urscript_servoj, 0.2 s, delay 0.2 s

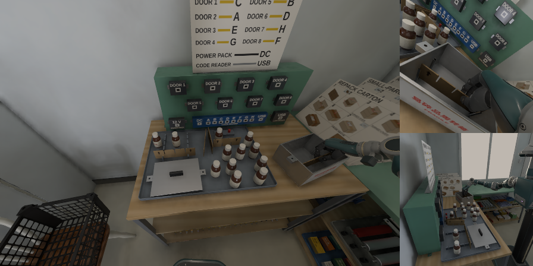R joints 16 64 5 70 91 -71 -49, 519 -530 82, 10 7 -99, 89 43 12, 0, tips 15 40 124, 24 53 125, 6 52 125, -10 43 56, -22 42 51. Torso joints 674. Base. Camera 135 -3 580, 73 3 -69, 4 -100 0
servoj([0.2785, 1.1117, 0.0935, 1.2247, 1.5800, -1.2361, -0.8520])
rq_move(255)
set_thumb([0.015, 0.040, 0.124])
set_index([0.024, 0.053, 0.125])
set_middle([0.006, 0.052, 0.125])
set_ring([-0.010, 0.043, 0.056])
set_little([-0.022, 0.042, 0.051])
set_torso([0.674])
set_base([0.000, 0.000, 0.0000])

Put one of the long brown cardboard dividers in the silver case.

servoj([0.2675, 1.0999, 0.0952, 1.2158, 1.5776, -1.2243, -0.8678])
set_thumb([0.017, 0.060, 0.115])
set_index([0.021, 0.043, 0.120])
set_middle([0.005, 0.043, 0.120])
set_ring([-0.011, 0.042, 0.056])
set_base([0.000, 0.000, 0.0001])
